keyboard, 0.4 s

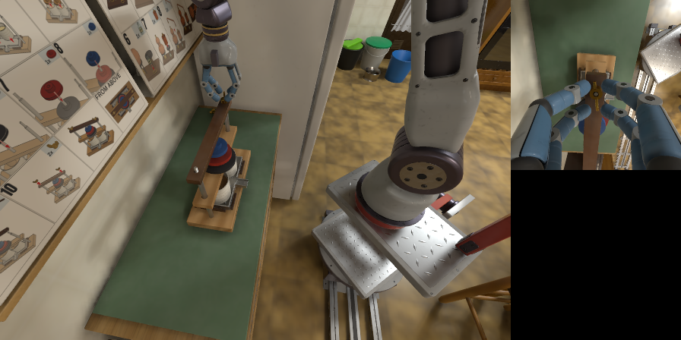R -92 384 578, 0 100 -1, 100 0 -7, 13, tips 18 -14 146, 18 15 147, -18 13 146, -18 -15 147. Base. Camera 688, 0 79 61, 100 0 0

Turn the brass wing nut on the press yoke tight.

> r8 q48 thumb 0 -1 0 middle 0 2 1
